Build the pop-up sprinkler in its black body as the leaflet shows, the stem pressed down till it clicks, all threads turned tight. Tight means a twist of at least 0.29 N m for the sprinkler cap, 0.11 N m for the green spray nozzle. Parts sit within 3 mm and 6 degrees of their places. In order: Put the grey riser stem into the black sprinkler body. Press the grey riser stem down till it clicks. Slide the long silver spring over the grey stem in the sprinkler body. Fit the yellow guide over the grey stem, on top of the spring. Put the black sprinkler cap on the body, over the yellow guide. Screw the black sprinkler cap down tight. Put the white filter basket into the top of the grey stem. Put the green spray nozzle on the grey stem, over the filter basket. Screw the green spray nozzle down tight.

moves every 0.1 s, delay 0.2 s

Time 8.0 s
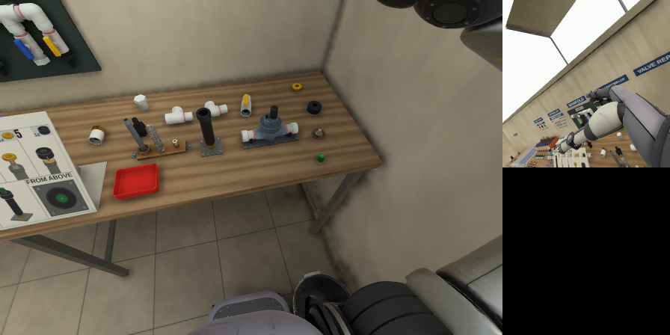C556 R487502311401500489489481598081t513490603i518589604m503590605r489590602e594544273 E491555

B507497504
B507498504
B507498503
B506498503
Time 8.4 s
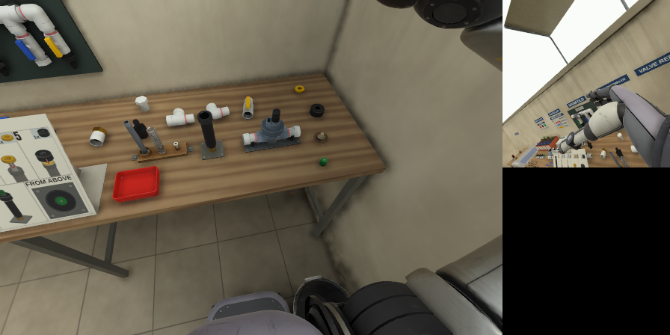C556 R487502311401500489489481598081t513490603i518589604m503590605r489590602e594544273 E491555

B505499503
B504499502
B503499501
B502499501
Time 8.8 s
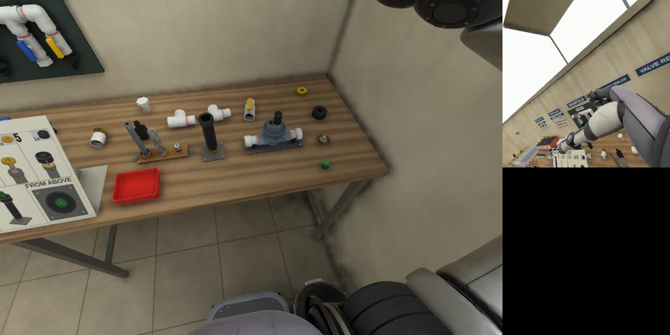C556 R487502311401500489489481598081t513490603i518589604m503590605r489590602e594544273 E491555

hold
hold
hold
hold
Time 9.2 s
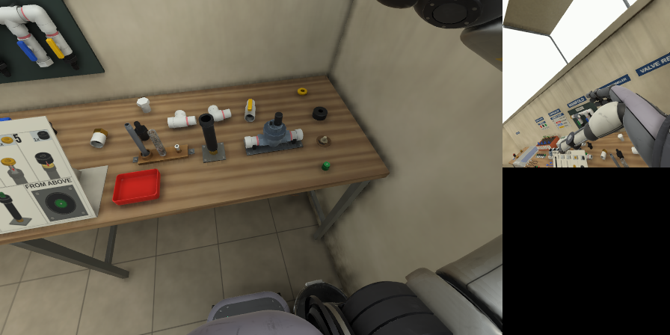C556 R487502311401500489489481598081t513490603i518589604m503590605r489590602e594544273 E491555

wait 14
B501500500
B507501500
B520503500
B534506500
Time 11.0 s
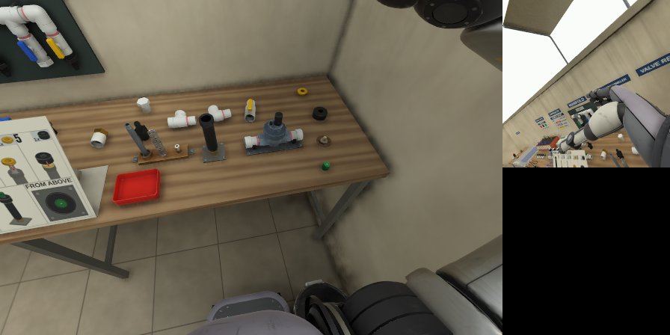C556 R487502311401500489489481598081t513490603i518589604m503590605r489590602e594544274 E491555

B546508500
B555509500
B560510500
B560510500
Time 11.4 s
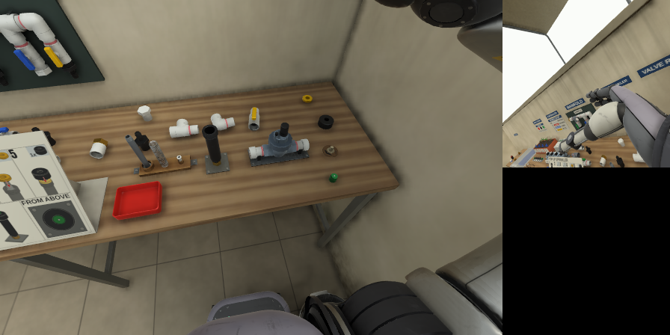C556 R487502312401500489489482598081t513490603i518589604m503590605r489590602e594544274 E491555

B557510501
B552509501
B542507500
B530505500
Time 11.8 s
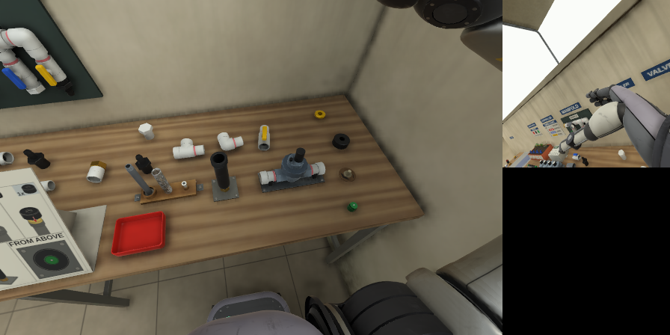C556 R487502311401500489489482598081t513490603i518589604m503590605r489590602e594544272 E491555

B516503500
hold
hold
hold
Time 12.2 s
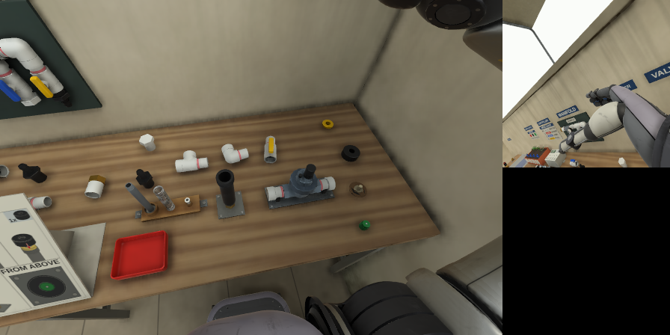C556 R487502311401500489489482598081t513490603i518589604m503590605r489590602e595544271 E491555

hold
hold
hold
hold
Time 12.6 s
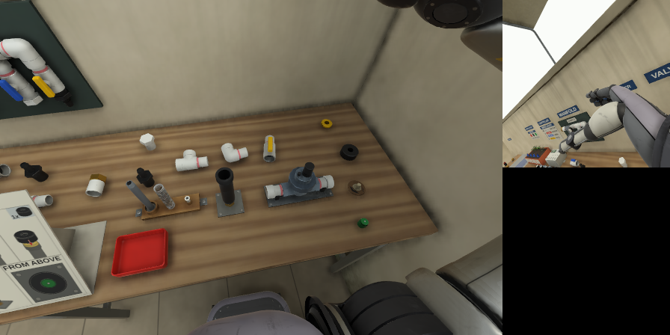C556 R487502311401500489489481598081t513490603i518589604m503590605r489590602e594544273 E491555

hold
Rm500499500
Ri498500500m500487500r500493501
Ri497500500m500460488r500468497
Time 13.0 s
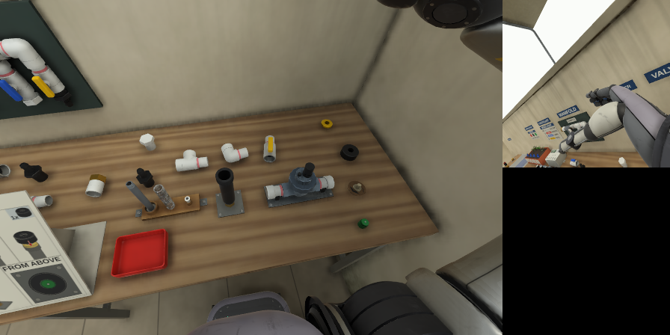C556 R487502311401500489489481598081t513490603i518589604m503589605r489590602e594544273 E491555

Ri496500500m501454471r501447475
Ri497500500m502465461r502455458
Rm502485469r501477462
Ri499500500r501495479
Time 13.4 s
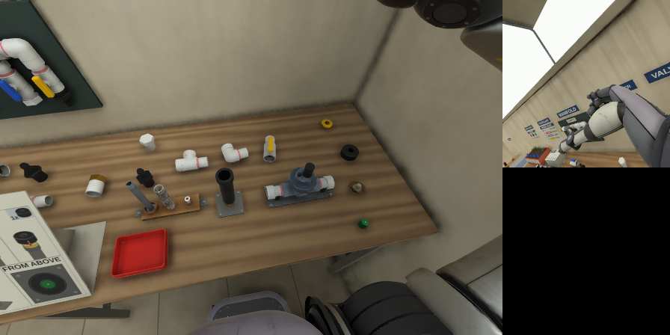C556 R487502311401500489489481598063t513490603i514589604m504541578r491538580e594544273 E491555

hold
Rr501500495
R495506500499501498500t500504501i500496501r500501496
R489518500499503495500t500514503i500486503m500500498r500500497
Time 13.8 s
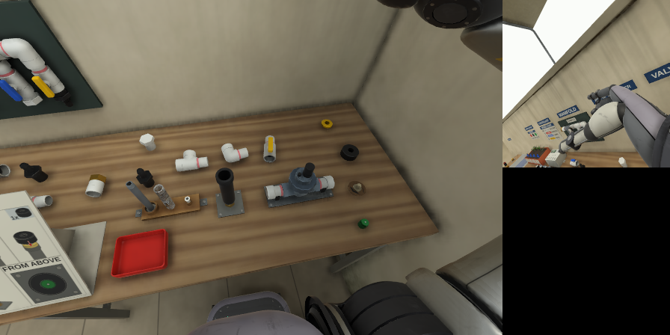C556 R487502311401500489489481598061t513489603i513589604m505537563r492533558e594544273 E491555

R481532499498505490500t500506502i500494502m500499500r500500499
R474545499497506487500t500499500i500502500
R470553499496507484500t500497499i500504499m500500501
R468558499495508483500
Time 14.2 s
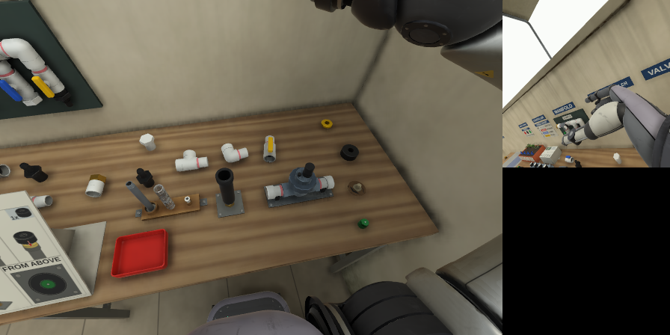C556 R483510311401508493492484598050t513497605i513582606m505536562r492534555e593543274 E491555

R467560499495508483500i500499500
R467560499495509483500t500513502i500490502m500500498r500500499
R467560499495509482500t500503500i500502499m500500499r500501500
R467560499496509482500t500503499i500503498r500501500e464477521
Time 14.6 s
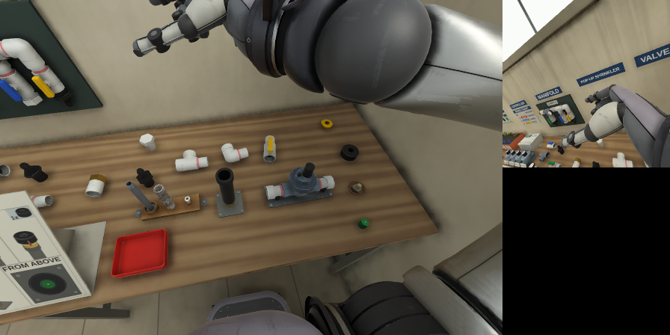C556 R473529312403526501498491600047t513498605i513577607m505537562r492534555e587537277 E491555

R467560500496508482500i500506498m500500501r500500501
R466561500496508482500t500502499i500504498
R466560500495508482500t500504500i500497498
R466560500495509482500t500514501i500494501m500500499r500500499
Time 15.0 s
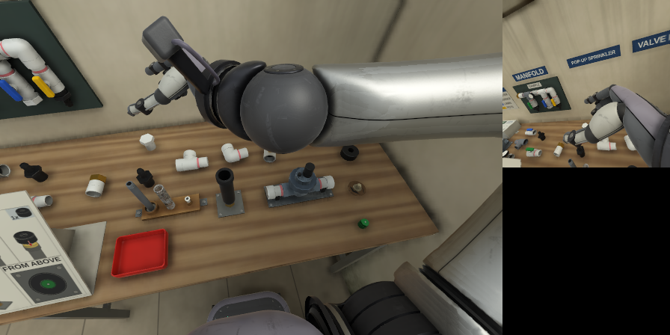C556 R463549312411544508506495600043t513501604i513577607m505537562r492534556e575530284 E491555

R467560500496509483500t500504500i500505498m499500500r500500499
R467561500496509483500t500502500i500500498
R467561501496508483500t500500499i500498498m500500501e429497518
R467561501495508482500i500496498e428503516
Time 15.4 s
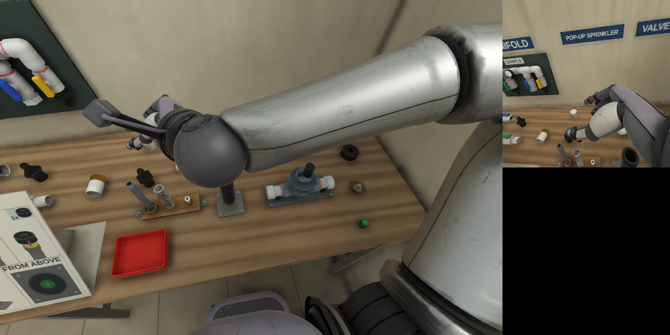C556 R453569312422561513515498599036t513508605i513577607m505537562r492534555e556524290 E491555

R468561502495508482500t500503500i500493499r500500501
R469560502496508483500t500513499i500490500m500500499r500500499
R472556502497507486500t500502500i500497500m500500499r500500501
R477549502498505491500t500510499i500489499r500500499
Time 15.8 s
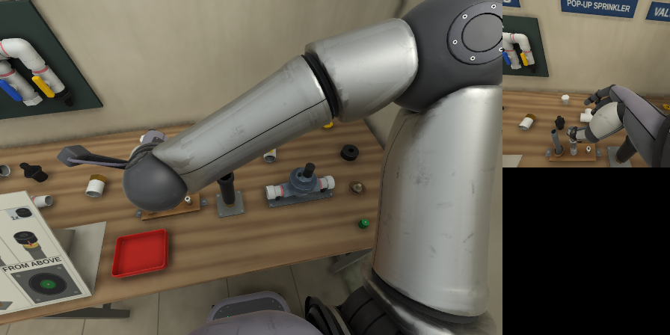C556 R444589313436575515523500597027t513513604i513568605m505537563r492534555e533526295 E491555

R484536502t500496501i500501500r500500501
R491521501m500500501
hold
Rt500497500
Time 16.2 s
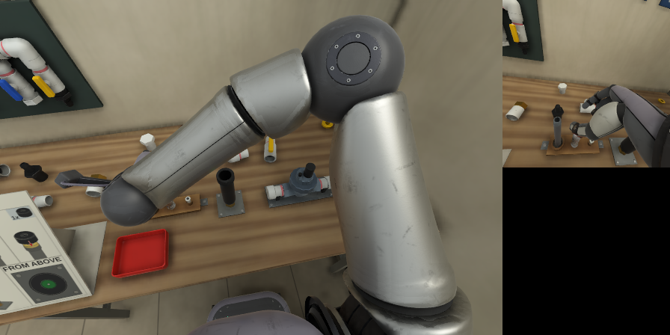C556 R438602314443580517528500596023t513515605i513565605m505537562r492534556e520531297 E491555

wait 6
R500499499
hold
hold
R495506501t500504500i500497500m500500499r500500499
R489513502t500508499i500492499m500500498r500500498
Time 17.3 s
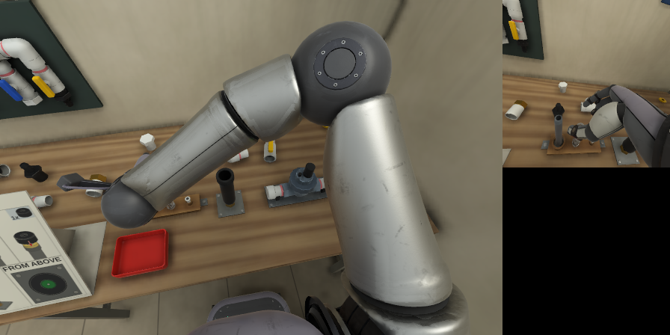C556 R438603314443580517528500596027t513512605i513567605m505537563r492534556e520531297 E491555

R483521504t500502500i500499500m500500499r500500499
R479526505t500506499i500495499
R479526505t500499500i500501500m500500501r500500501
R481524504t500504500i500495500
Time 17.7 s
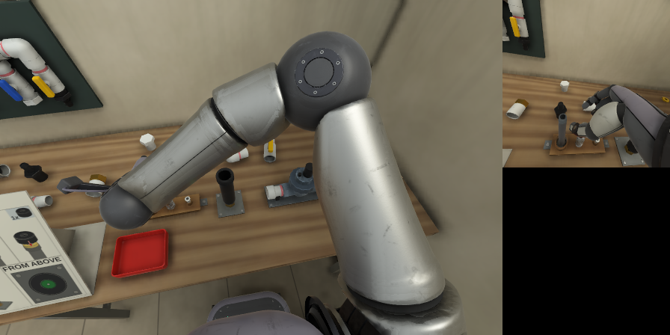C556 R433608315443581517528500596020t513517604i513563605m505537561r492534554e514535298 E491555

R485520503t500501500i500499500
R488516502t500503500i500498500
R492510502t500508499i500493499m500500498r500500498
R496506501t500504500i500497500m500500501r500500501
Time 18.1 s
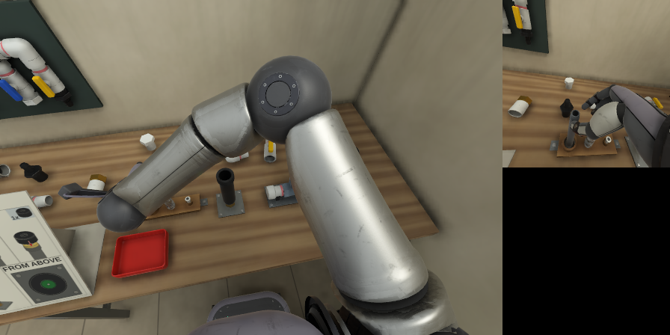C556 R428615317443581516528500596016t513520604i513560605m505537562r492534555e508540298 E491555

Rt500503500i500497500m500500501r500500501
Rt500502501i500498501r500500501
hold
Rt500503500i500496500
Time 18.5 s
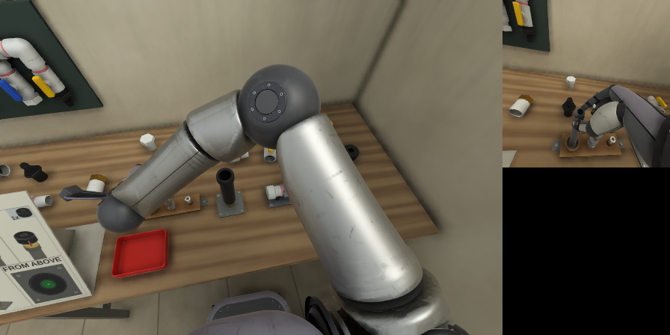C556 R427617317443580517528500596009t513524604i513556605m505536562r492534556e507542298 E491555

Rt499505500i500495500
Rt500502500i500498500
Rt500506498i500494498m500500499r500500499
Rt501511496i502489496m500500497r500500497
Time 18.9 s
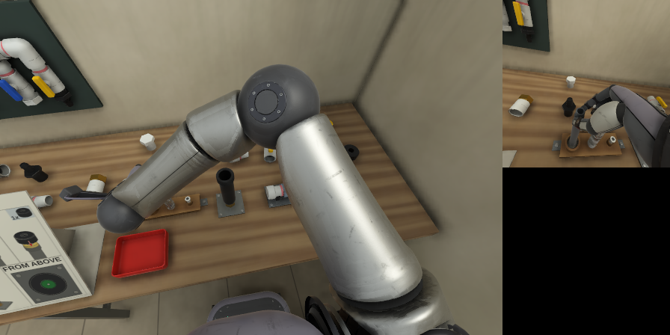C556 R427617317443580517528500596006t513526605i513554606m505537563r492534556e507542298 E491555

R500498500t501515495i502486495
R499487500m500500497
R499474501500501500500m500500497r500500498
R497457505500505500500r500500498
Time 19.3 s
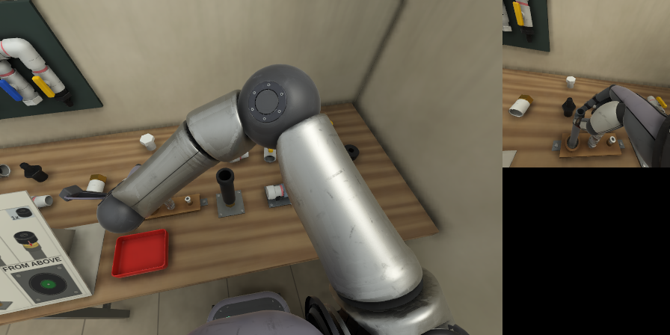C556 R427616317443580516528500596004t513528604i513552605m505537560r492534553e507541298 E491555

R497445510500509500500m500500497r500500498
R502436513500512500500
R511433513500514500500m500500497r500500498
R525435510500515500500
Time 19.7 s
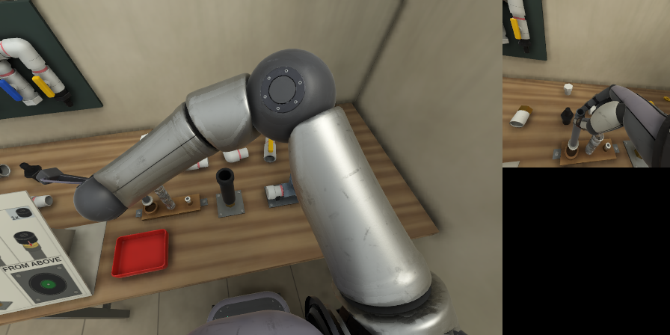C556 R426601320444581521535500594004t512528604i513552605m505537556r492534551e510535295 E491555

R539441507500515500500
R551450502500515500500m500501498r500501498
R560460498500515500500
R565469495500515500500
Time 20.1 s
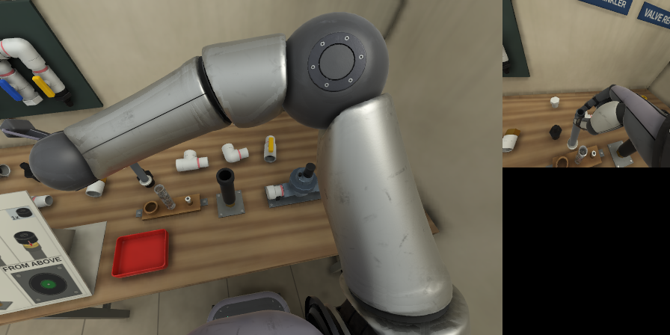C556 R437582323448580529550500587004t512528604i513552605m505537554r492534549e519526292 E491555

R569477493500515500500
R571484491500516499500r500501499
R572490489500516499500e552491490
R573496488500516499500
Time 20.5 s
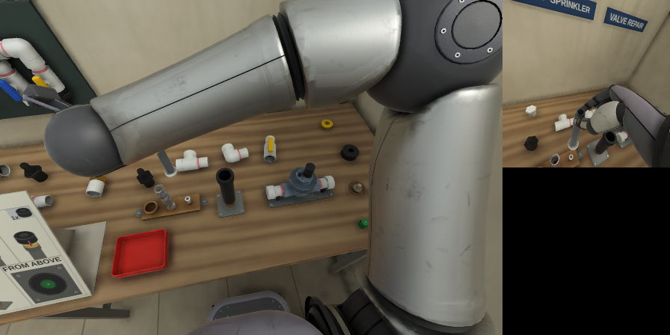C556 R458573322454580537563500578004t512528604i513552605m505538553r492535547e535520289 E491555

R571501488500515500500
R562507491500514500500
R549511493500511500500
R530510496500508499500
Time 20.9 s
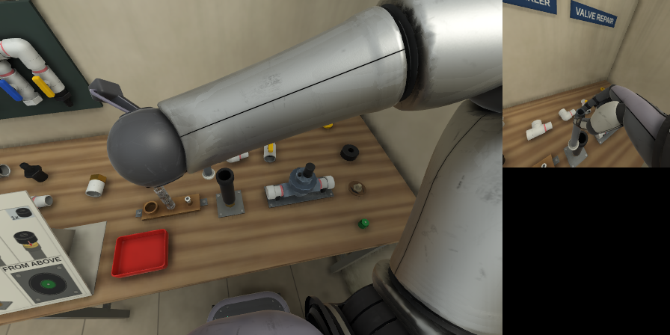C556 R480572318460580545575500566004t512528604i513552605m505538553r492536547e551518285 E491555

hold
hold
hold
hold
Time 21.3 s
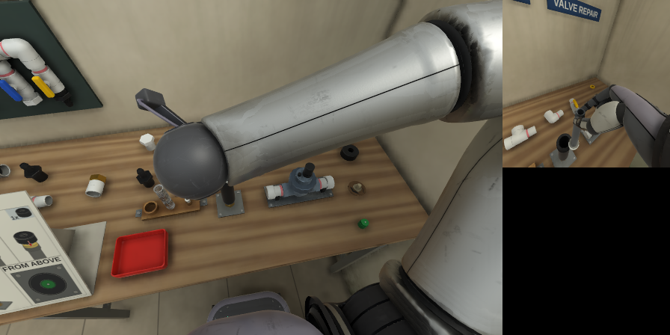C556 R488575317464580547579500561004t512528604i513552605m505538553r492536547e556519284 E491555

R494502507t503514495
R488504514
R486507515500500501500
R489510512
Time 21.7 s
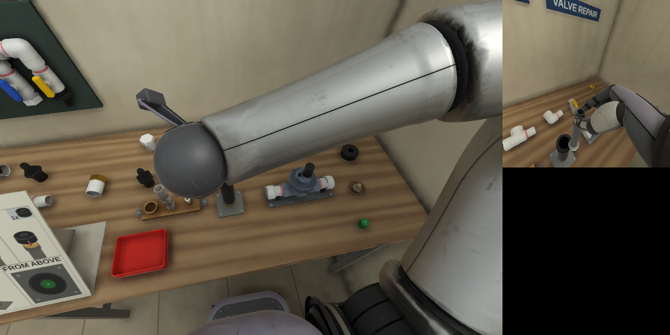C556 R487575319464580547579500561004t513529604i513552605m505538553r492536547e554519286 E491555

R493512506
R497512502
R499509500t500509497i501491497
Rt499510497i502490497
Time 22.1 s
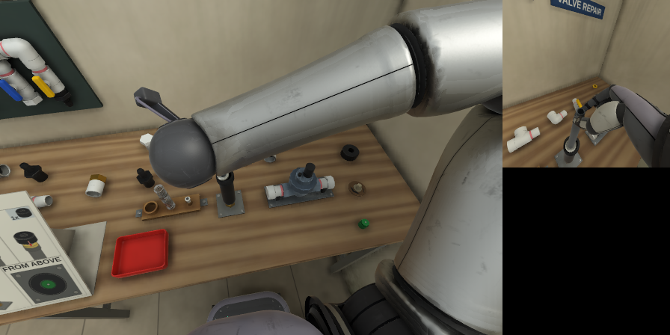C556 R484578322463580548579500561004t515529604i513552605m505538553r492536547e552520288 E491555

Rt498511496i502488496
Rt498512496i502486496
hold
hold
R498502500i502486495
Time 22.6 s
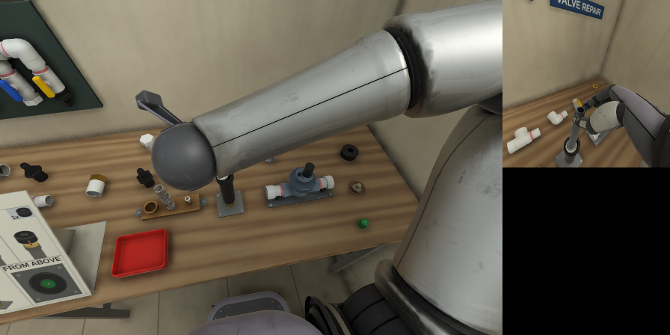C556 R484579323463579548579500561004t515529604i513553605m505538553r492536547e551520288 E491555

R498497500
R498493500
R498490500
R499490500
hold
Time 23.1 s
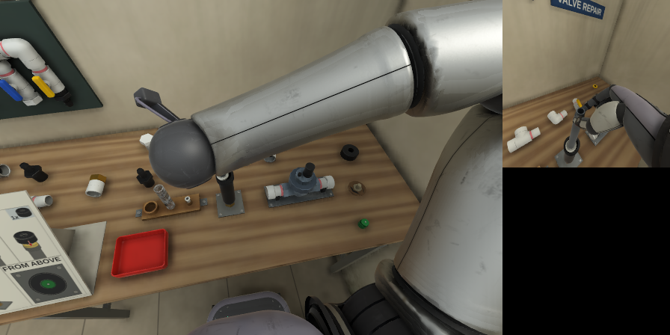C556 R484577322463580547579500561004t513529604i513552605m505538553r492536547e552520287 E491555

hold
hold
hold
hold
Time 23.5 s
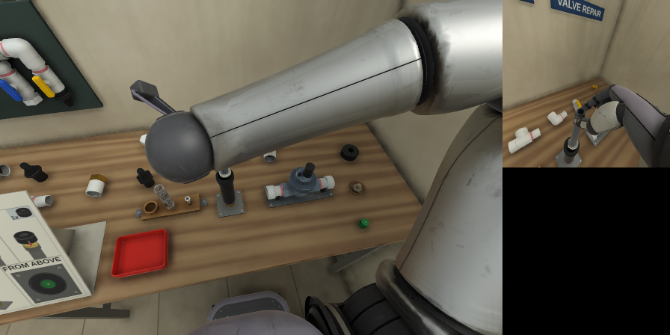C556 R484576322463580547579501561004t513529604i513552605m505538553r492536547e552520287 E491555

hold
R498502500
R497504501
R496506501
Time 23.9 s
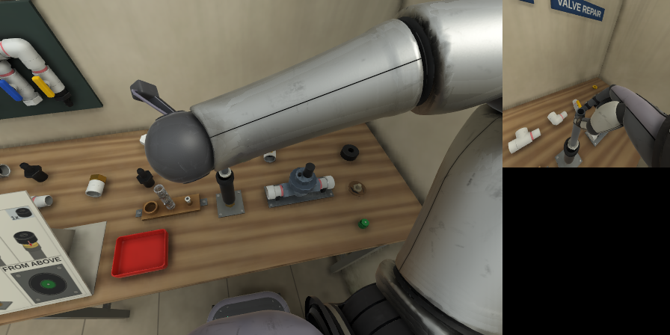C556 R484576322463580547579501561004t513529604i513552605m505538553r492536547e552520287 E491555

R497508500
R498510500
R499511499
hold
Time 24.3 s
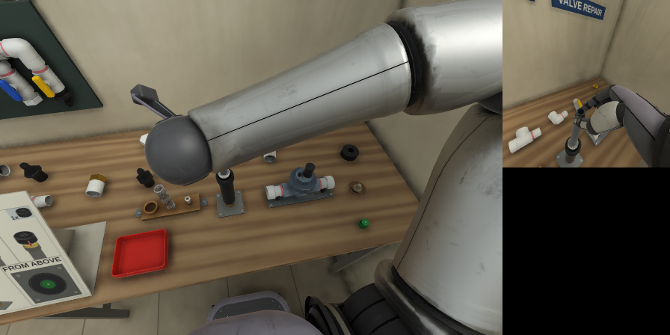C556 R484578323463580547579501561004t512529604i513552605m505538553r492536547e551520288 E491555

hold
hold
hold
hold
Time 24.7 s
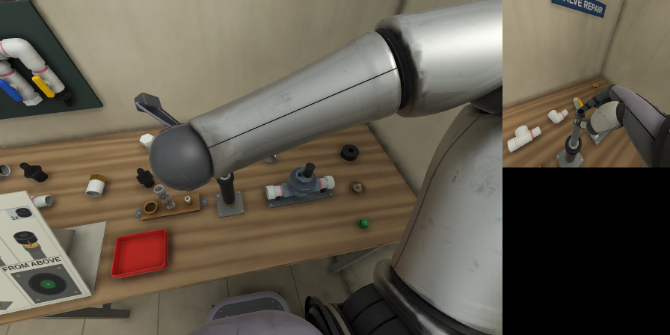C556 R483580323463580547579501561004t512529604i513552605m505538553r492536547e550520288 E491555

hold
R499500500
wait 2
R499511499
R499523499
R499536498
R500544499e484514518
R500549498t502512496e482517520
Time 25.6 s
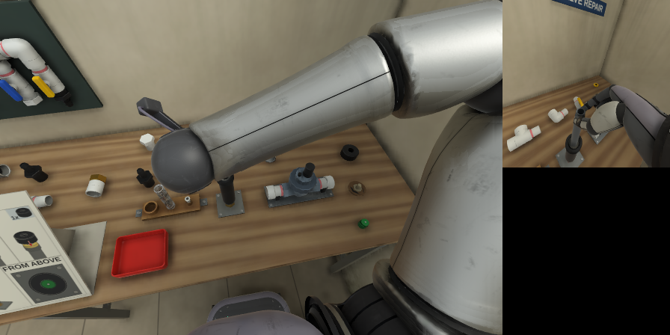C556 R483584323463580547579501561004t512529604i513552605m505538553r492536547e548522290 E491555

R500550498
R500546498
R500540498
R500528498
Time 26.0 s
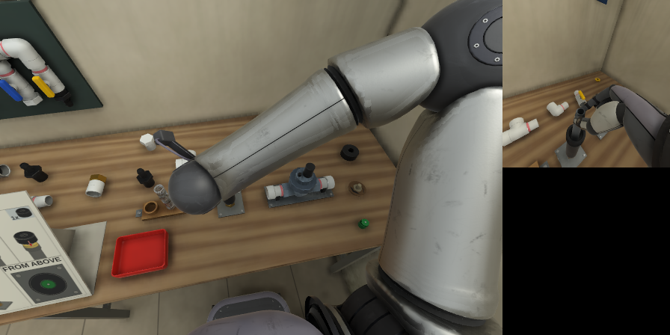C556 R483600322463580547579500561004t513529604i513552605m505538553r492536547e542527296 E491555

R500517499t501509497i501490497
R500508499t500503499i500496499
R500504499t500499500i500501500
Rt500498500i500502500
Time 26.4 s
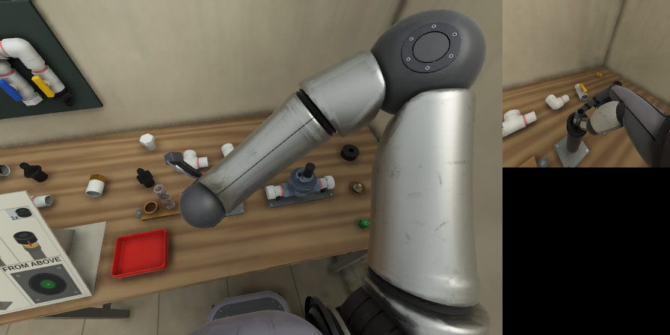C556 R484609322463580547579500561004t513528604i513552605m505538553r492536547e538530299 E491555

Rt500497500i500503500
Rt500496500i500504500
Rt500493500i500506500m500499504r500499504
Rt500495500i500503500m500500505
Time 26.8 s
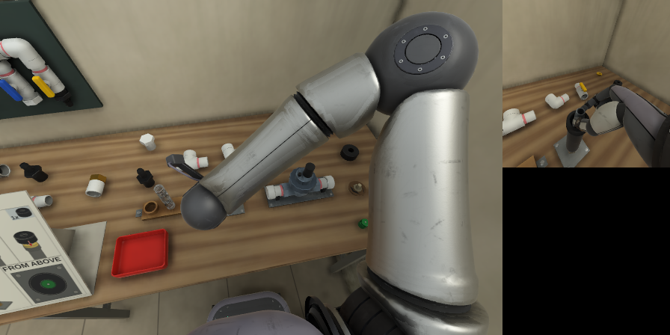C556 R484609322463580547579501561009t513525604i513555605m505538553r492536547e538531299 E491555

Rm500500505r500500505
Rm500500505r500499505
Rm500499504
Rm500499503r500499503
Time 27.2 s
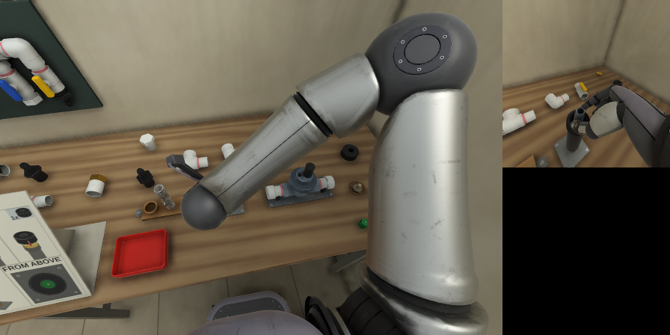C556 R484609322463580547579501561016t513520604i513559605m506537558r492535551e538531299 E491555

Rm500500502
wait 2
R499493500
R499488500499499499500
R499486500496497496500t500505499i500496499
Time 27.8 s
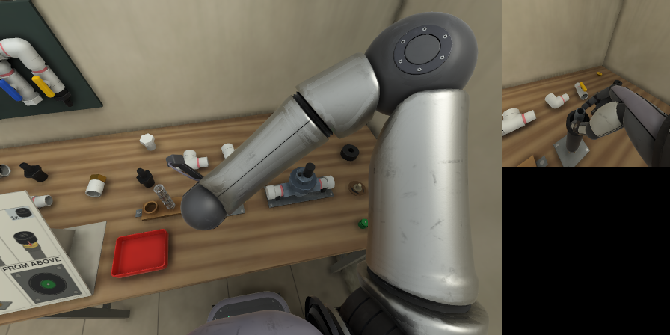C556 R484609322463580547579501561015t513520604i513559605m506537562r492534555e538530299 E491555

R499489501492494492500t500502500i500498500
R499492502488493489500t500503500i500497500
R498494502487492487500i500499501
R498494503486491486500t500502500i500498500
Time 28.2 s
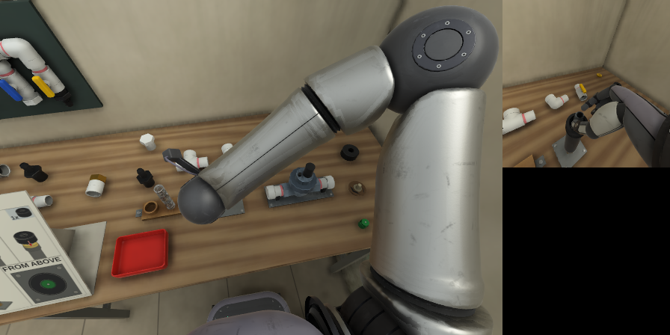C556 R484606322466584542577500564012t513522604i513557605m506537562r492534555e541528297 E491555

R497494503486491486500t501507498i501493498m500500498r500500498
R497494502486491486500t500501500i500498499m500500501r499500500
R497495502487491487500t500504499i500495499m500500499r500500499
R498496501490493491500t500507498i501492498m500500497r500500498
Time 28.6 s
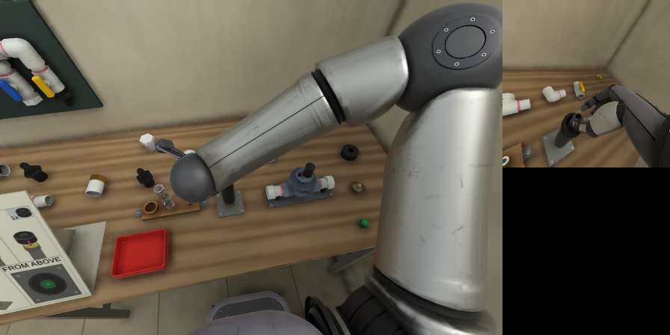C556 R484604323476594525571499571005t513527603i513552604m506537561r492534554e543528297 E491555

Rt499499501i499502501m500500501r500500501
Rt500500501i500501500m500500501r500500501
Rt499497502i499503502m500500503r500500502
Rt500502501i500499501
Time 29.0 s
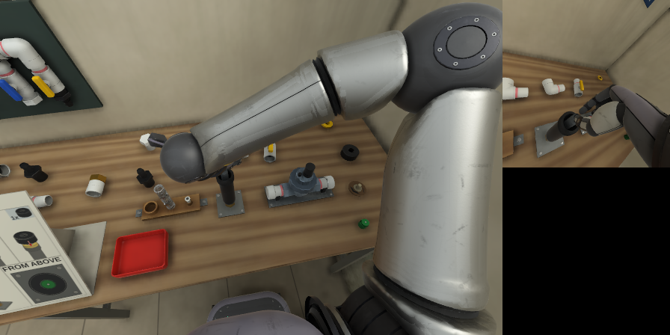C556 R483603323484598514565500576002t513529603i513550604m506536561r492534554e543528297 E491555

Rt500504500i500498501
Rt500505500i501496500
Rt500505500i501495500
Rt500504500i501495500
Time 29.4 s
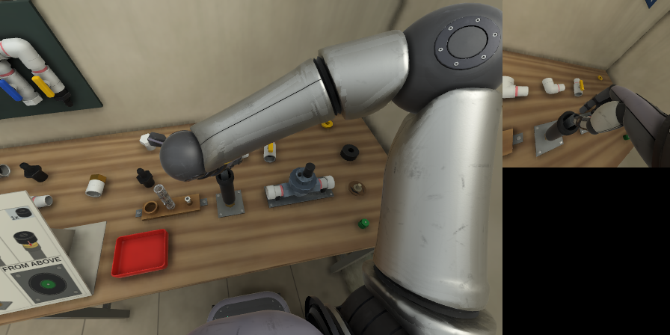C556 R483603323484598514565500576000t513530604i513550605m506537563r492534555e543528297 E491555

Rt500504500i500495500
Rt500502499i500497499
R499501499t500508497i501492497m500500498r500500499
R499504499t501514495i502487495m500500497r500500497
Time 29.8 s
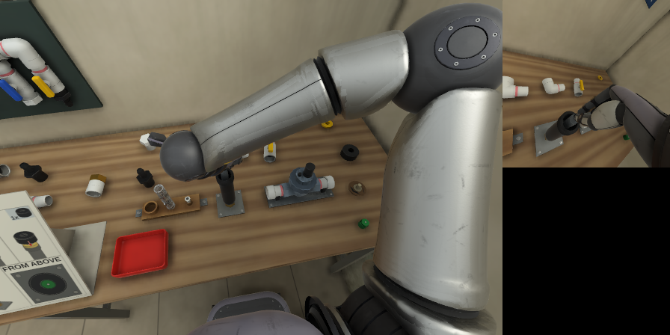C556 R483603323484598514565500576000t513534605i514545606m506537563r492534555e543528297 E491555

R500509499500500499500t501506499i501495499
R500512500t501504499i501496499m500500497
R499512500m500500497r500500498
R499513499t501508497i502490496r500501498
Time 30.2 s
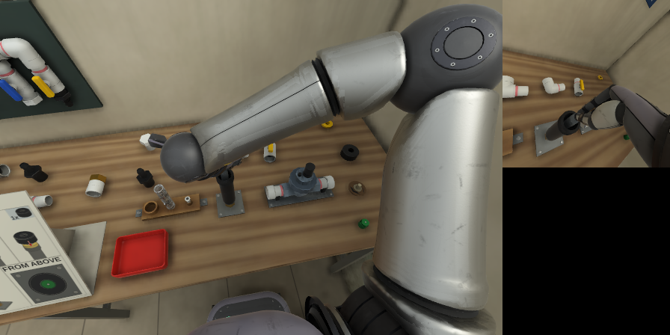C556 R483605323484598514565500576000t512536604i514545606m506537560r492534553e542529298 E491555

Rt501514495i502484493m500500497r500500498
Ri502483493r500500498
Ri501484493m500500497r500500498
R501511502r500501498
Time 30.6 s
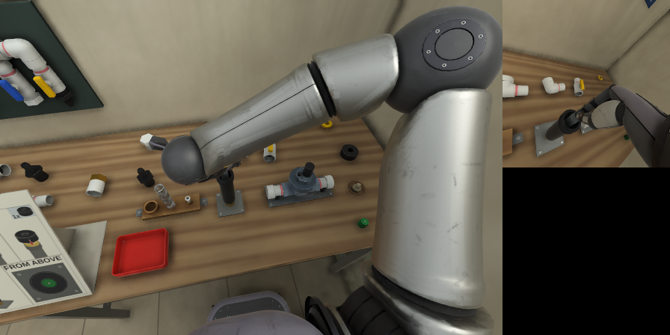C556 R483605323484598515565499576000t513538604i517544606m506537556r492534551e541529299 E491555

R501511502t502510496i500485494m500501498
R502512502r500501499
R502517501r500501499
R501522502t502509497i501486495
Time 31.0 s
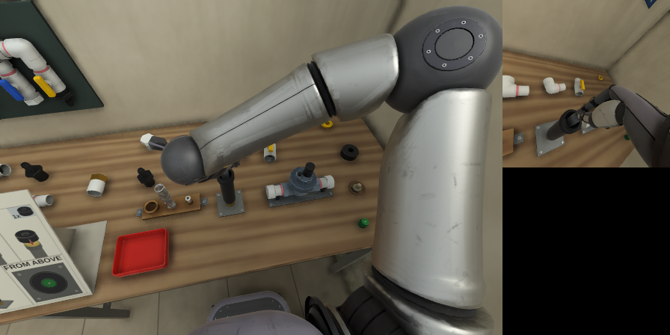C556 R483605323484598515565499576000t512539603i515545606m506538553r492535548e542529299 E491555

R501524502
Rm500500501
Rt502507497i502486495
R500502505499500500500r500500501
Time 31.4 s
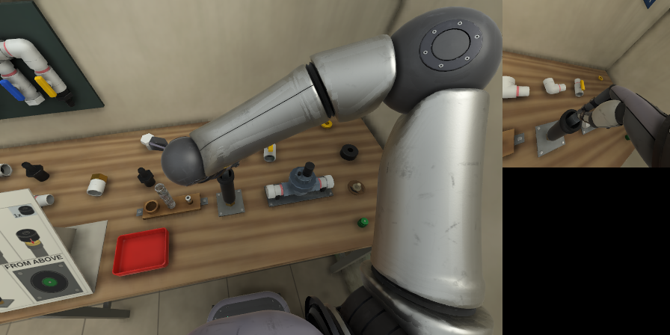C555 R483606324484597516565499576000t511540603i514545606m506538553r492536548e541529300 E491555

Rt502508497
Rt501511496i501483493
Ri500486494m500500499r500500499
Rt504509497i500491496
